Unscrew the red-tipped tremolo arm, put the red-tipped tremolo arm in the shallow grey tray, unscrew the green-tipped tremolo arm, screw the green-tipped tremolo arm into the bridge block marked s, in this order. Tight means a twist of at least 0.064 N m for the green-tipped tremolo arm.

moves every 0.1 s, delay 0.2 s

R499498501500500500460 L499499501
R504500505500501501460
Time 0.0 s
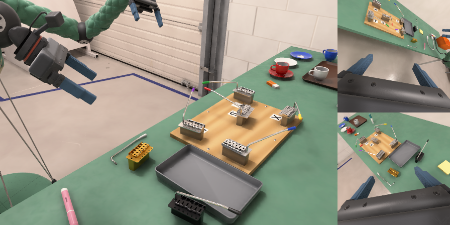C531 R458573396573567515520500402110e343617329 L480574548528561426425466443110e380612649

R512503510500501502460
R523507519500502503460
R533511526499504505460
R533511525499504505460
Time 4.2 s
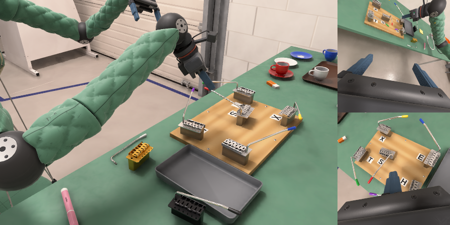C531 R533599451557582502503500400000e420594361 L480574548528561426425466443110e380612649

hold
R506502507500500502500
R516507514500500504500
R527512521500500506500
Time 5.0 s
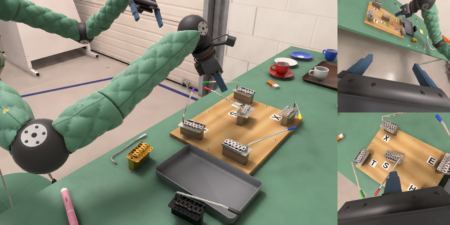C531 R546605460549587502504500400000e429594373 L480574548528561426425465443110e380612649

R507526505
R493520493500501501500
R485508486501503501500 L499498499
R480500477502505502500
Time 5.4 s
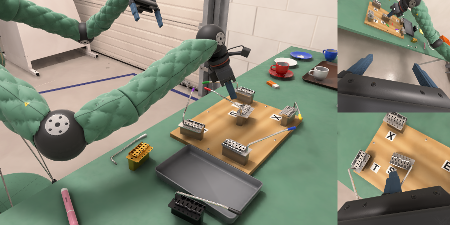C531 R554616465543590502503500400000e436596385 L480574549528561426425465443110e380612649

R480499470503507503500 L499499500
R491498458504509502500
R506499453505510500500
R526499459506511495500
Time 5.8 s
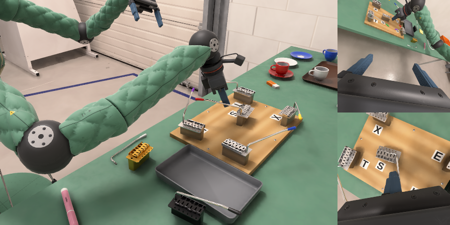C531 R546617455540591501495504400000e430598377 L480574549528561426425466443110e380612649

R541499471506512491500
R549498494506511489500 L499499502
R549496515506511489500
R536497536506511492500
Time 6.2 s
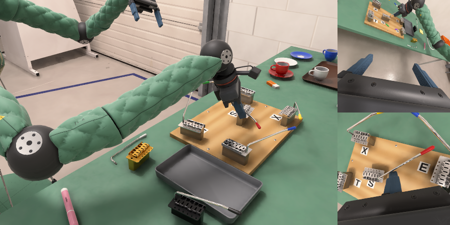C531 R559617439548588502480514403000e427598372 L480574548528561426425466443110e380612649

R519496548506511495500
R495497552506510499500
R474497547506510504500 L498497500
R457497530506511508500
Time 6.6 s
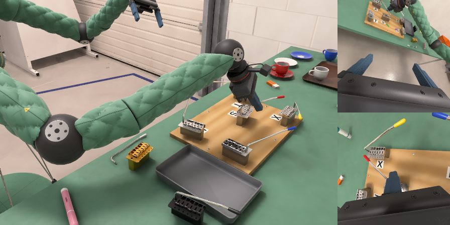C531 R572617454556583502466525409000e435599387 L480574549528561426425465443110e380612649

R449498510506511511500
R451499486506511511500e487514487 L499499499
R459498469506511509500 L499499500
R479499454505511505500 L499499499
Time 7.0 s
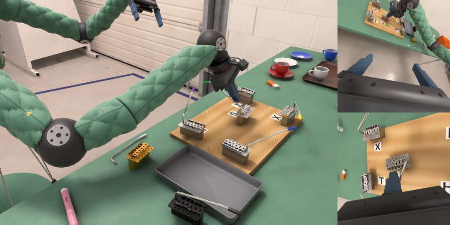C531 R554617463546589501449527418000e434604389 L479574549528561426425465443110e380612650

R500499448505512501500
R523499456506512497500 L499499500
R540498469506511493500
R549497493506511490500
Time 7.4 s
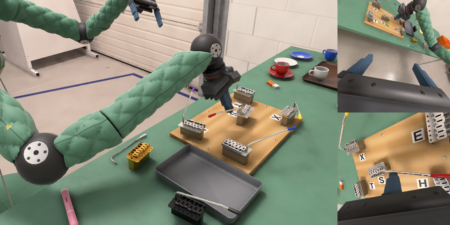C531 R549617445542591502435531430000e426607378 L479574548528561426425466443110e380612649

R548497513506511489500
R537497534506511490500
R520496545506510494500
R499496550506510499500
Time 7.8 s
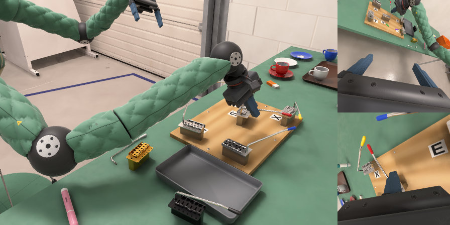C531 R569618443553585502430546445000e430606385 L480574548528561426425465443110e380612650

R483496544505509502500
R474497532505508504500
R473498517504506505500 L499498500
R477499507502504505500e499508510
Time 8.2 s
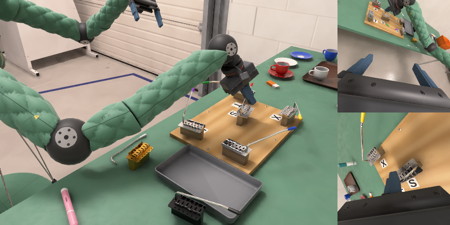C531 R567617462554584502423550460000e435609397 L480574549528561426425465443110e380612650

R481499503502503505500
R489499502501502503500
R496499500 L499499500
hold
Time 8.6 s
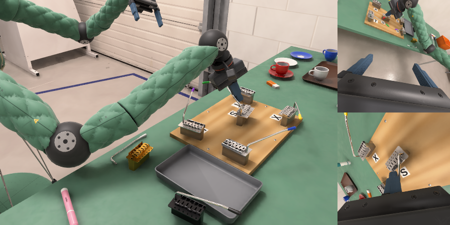C531 R559617466548588502418546467000e433613399 L480574549528561426425465443110e380612650

hold
R506485503500500500528
R511473505501500503500
R500475503505499518500e524469522
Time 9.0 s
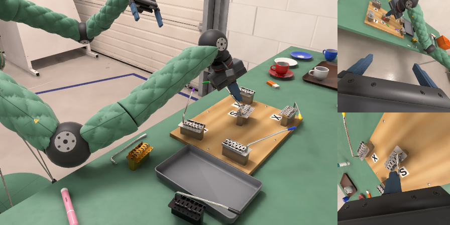C531 R559617466548588501417545467000e433613399 L480574549528561426425465443110e380612650

R483488498508497533500e526461519
R477499497510497537500e523462517
R478509499509497532500e519467513
R486514500505498519500e511478506
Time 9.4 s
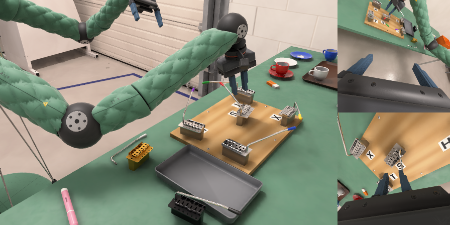C531 R557609466518598510408520467028e441602404 L480574549528561426425465443110e380612649

R494513500502500507500e505491504
R497509501
hold
hold
